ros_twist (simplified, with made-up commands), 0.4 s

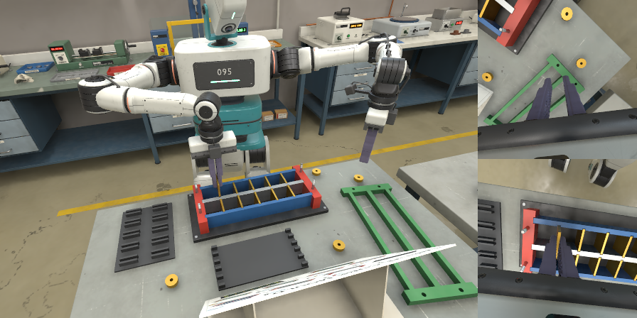R 406 -49 922, -1 0 -100, -17 99 0, 5. L 409 410 983, 0 0 -100, -84 55 0, 23. Base. Camera 1039 -2 1464, -81 3 -59, 7 100 -4

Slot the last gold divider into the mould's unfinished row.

right_twist: {linear: {x: 0.000, y: -0.001, z: -0.070}, angular: {x: 0.00, y: 0.00, z: 0.00}}
right_gripper: {position: 0.000}
left_twist: {linear: {x: 0.000, y: 0.000, z: 0.000}, angular: {x: 0.00, y: 0.00, z: 0.00}}
left_gripper: {position: 0.023}
cmd_vel: {linear: {x: 0.000, y: 0.000}, angular: {z: 0.000}}
